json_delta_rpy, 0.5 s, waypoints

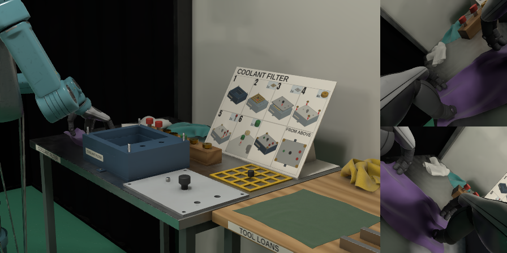R 405 -75 16, 2 0 -100, 100 -9 2, 36, tips 16 21 124, 21 73 125, 4 72 125. L 425 99 16, 1 0 -100, -100 1 -1, 49, tips 16 -16 124, 21 -77 125, 4 -82 125. Base. Camera -447 -1663 511, 60 76 -24, 79 -62 0

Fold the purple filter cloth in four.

{"right": {"position": {"x": -0.6, "y": -0.8, "z": -1.4}, "rotation": {"roll": -0.2, "pitch": 0.0, "yaw": 0.0}, "thumb": {"thumb_x": -1.0, "thumb_y": -1.8, "thumb_z": 0.4}, "index": {"index_x": 0.0, "index_y": -1.0, "index_z": 0.0}, "middle": {"middle_x": 0.0, "middle_y": -1.0, "middle_z": 1.0}}, "left": {"position": {"x": 0.0, "y": 1.0, "z": -1.4}, "rotation": {"roll": 0.1, "pitch": -0.2, "yaw": 0.0}, "grip": 0.44, "thumb": {"thumb_x": -0.1, "thumb_y": -1.6, "thumb_z": 0.0}, "index": {"index_x": 0.0, "index_y": 2.9, "index_z": 0.0}, "middle": {"middle_x": 0.0, "middle_y": 5.8, "middle_z": 0.0}}, "base": {"forward": 0.0, "left": -0.1, "turn_left": 0.0}}
